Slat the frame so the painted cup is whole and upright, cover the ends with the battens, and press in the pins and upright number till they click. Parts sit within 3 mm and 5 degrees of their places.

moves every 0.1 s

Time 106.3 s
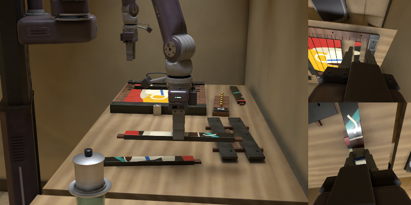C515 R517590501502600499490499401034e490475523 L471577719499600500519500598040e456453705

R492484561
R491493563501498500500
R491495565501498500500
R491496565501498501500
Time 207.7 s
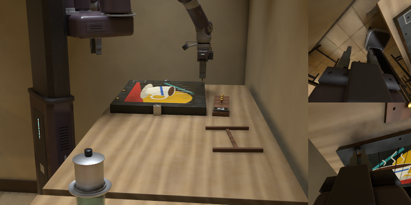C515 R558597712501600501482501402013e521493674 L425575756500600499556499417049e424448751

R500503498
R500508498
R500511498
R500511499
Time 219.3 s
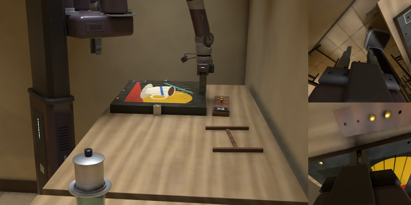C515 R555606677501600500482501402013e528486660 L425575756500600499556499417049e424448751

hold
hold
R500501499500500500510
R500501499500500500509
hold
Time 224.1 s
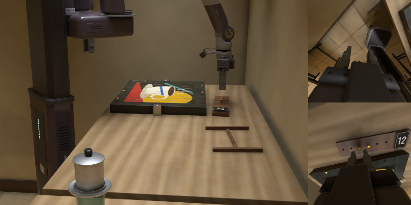C515 R573600662501600500482500402024e535484647 L416573755500600499556499417049e416446750

R499520499
R499521499
R499519499
R500514500
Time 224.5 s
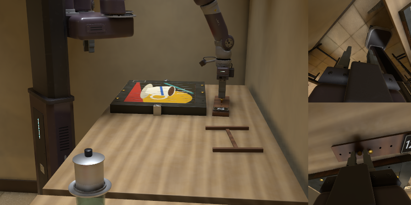C515 R573608662501600500482500402024e536493647 L416573755500600499556499417049e416446750

R500508499
R499504499
hold
hold
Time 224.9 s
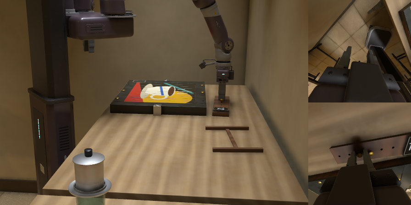C515 R573610662501600500482500402024e536495647 L416573755500600499556499417049e416446750

R500499499500500500476
hold
hold
hold
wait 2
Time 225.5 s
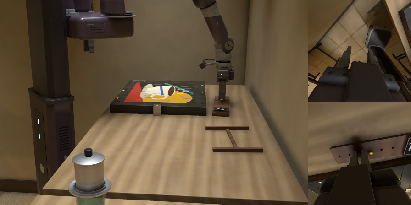C515 R574610662501600500482500402013e536495647 L416573755500600499556499417049e416446750

R499493500 L497499499
R498485500 L495498499
R495474502
R488467506
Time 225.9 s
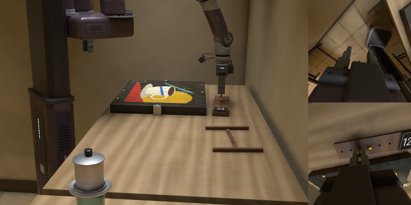C515 R572602663502600500482501402013e535489647 L415572755500600499556499417049e415445749

R470475515
R454487524500500501500
R447495528
R445498529
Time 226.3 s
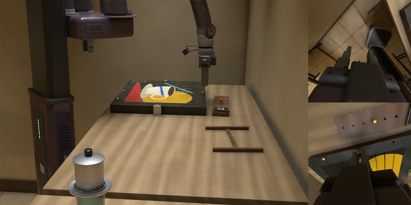C515 R553597674502600500482500402013e527478655 L415572755500600499556499417049e415445749

R445500529
R446500529 L499499499
R445499529
R445499529
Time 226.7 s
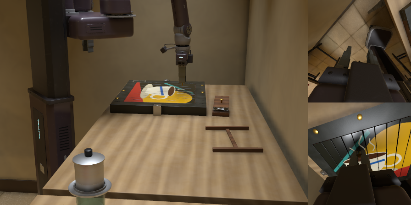C515 R529596688502600500482500402013e514474667 L415572755500600499556499417049e415445749

R446500528
R446500529
R446500529
R446500529
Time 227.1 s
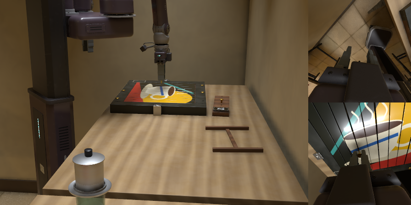C515 R506597701501600500482501402013e498474678 L415572755500600499556499417049e415445749

R445500529
R446499528
R448499527
R451500526
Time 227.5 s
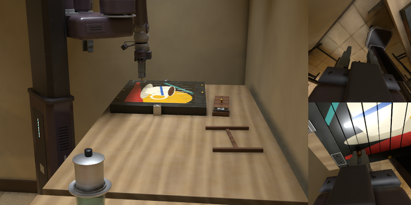C515 R483597714501600501482501402013e480475686 L415572755500600499556499417049e415445749

R459500522
R468500517
R477499511
R484499508
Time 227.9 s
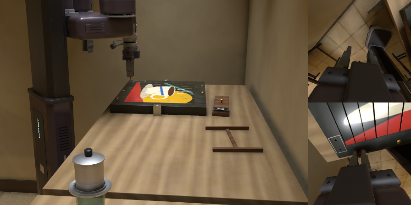C515 R470596722500600501482501402013e470477689 L415572755500600499556499417049e415445749

hold
R498500500
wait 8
R500499498
hold
hold
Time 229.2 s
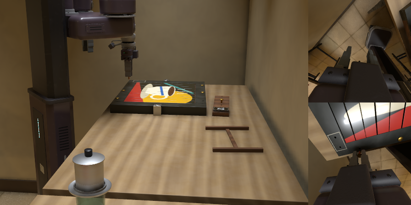C515 R469597722500600501482501402013e469478689 L415572755500600499556499417049e415445749

hold
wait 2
R500504499
R500508499
R500510499
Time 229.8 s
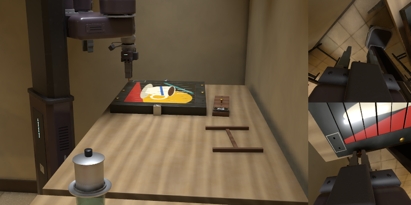C515 R469599722500600501482501402013e469479689 L415572755500600499556499417049e415445749

R500511499
R500510499
R500507499
R500503499
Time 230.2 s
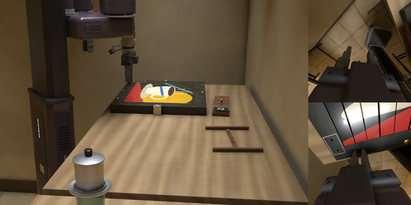C515 R469603722500600501482501402013e469484690 L415572755500600499556499417049e415445749

hold
hold
R500502499
R500505499
R500505499
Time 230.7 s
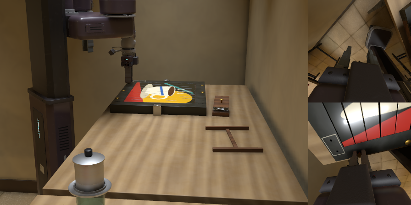C515 R469604722500600501482501402013e469485690 L415572755500600499556499417049e415445749

R500506499
hold
R501502499
hold
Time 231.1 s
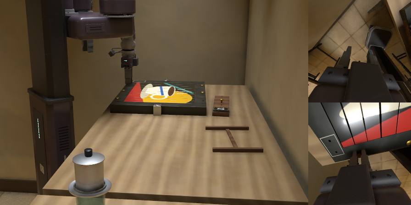C515 R469606722500600501482501402013e469486691 L415572755500600499556499417049e415445749

hold
R501501499501500500510
R501501499501500500509
hold
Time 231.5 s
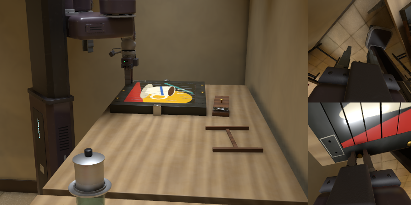C515 R469606722500600501482501402023e469486691 L415572755500600499556499417049e415445749

hold
R499493499
R499482499
R500481498
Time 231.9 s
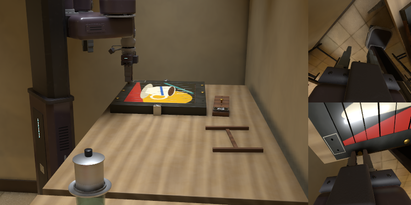C515 R469602722500600502482502402022e469483690 L415572755500600499556499417049e415445749

R500490498
hold
hold
R500499499500500500478
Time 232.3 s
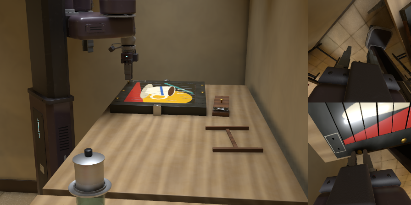C515 R469600722500600502482501402008e469481690 L415572755500600499556499417049e415445749

R500499499
hold
hold
R500502499
R500506499
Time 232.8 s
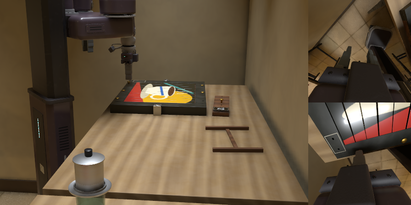C515 R469601722500600501482501402000e469481690 L415572755500600499556499417049e415445749

R500509499
R500512499
R500512499
R500513498
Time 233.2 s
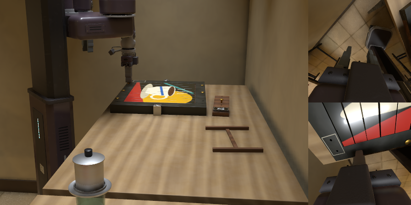C515 R469605722500600501482501402000e469484690 L415572755500600499556499417049e415445749

R501512499
R501508499
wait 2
R501502499
R502494498
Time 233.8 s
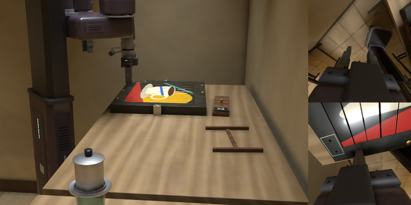C515 R469605722500600501482501402000e469486691 L415573755500600499556499417049e415445749

R508481494
R517472488500500499510
R532480477500500499507
R545492468500500500500
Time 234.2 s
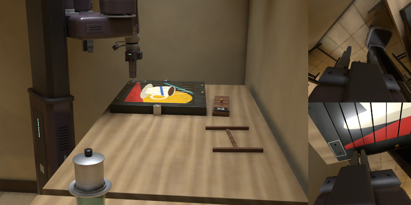C515 R477597717501600502482502402004e474476687 L415572755500600499556499417049e415445749

R551498465499500500504
R552500465499500500505
R552500465
R552499465500500499503
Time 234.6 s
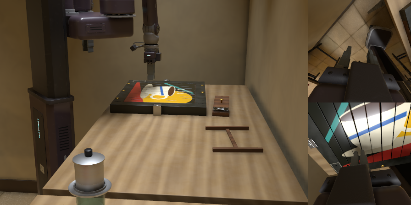C515 R499597702500600502482501402008e492473681 L415572755500600499556499417049e415445749

R552499465
R551500464499500500503
R551500465
R552499465
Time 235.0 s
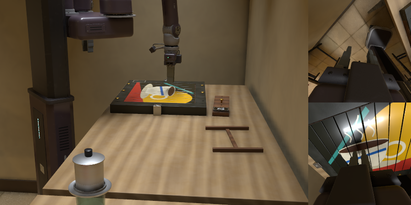C515 R522597687500600501482501402014e509473670 L415572755500600499556499417049e415445749

R553499465
R553500464500500499505
R552500465
R552500465
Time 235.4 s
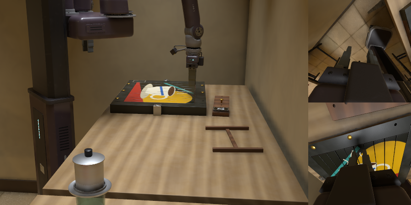C515 R545597672500600502482502402019e524475656 L415572755500600499556499417049e415445749

R550499467
R547499468499500499503
R539500473
R530500480
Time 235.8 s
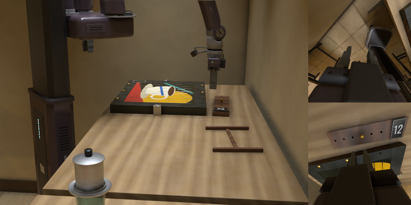C515 R565597658500600501482501402022e533479645 L415572755500600499556499417049e415445749

R521499485
R515499489
R508499494
hold
